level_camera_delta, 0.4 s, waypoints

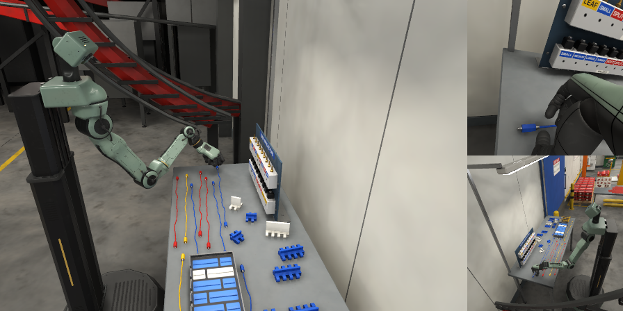R -104 846 1664, 12 96 26, 91 -1 -41, 13, tips 22 34 129, 23 79 130, 8 52 90, -13 48 79. Base. Camera 885, 0 43 90, 100 -1 0

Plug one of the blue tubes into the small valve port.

R513522514501465500501t500500500i500500500m500500500r500500500 B500500500
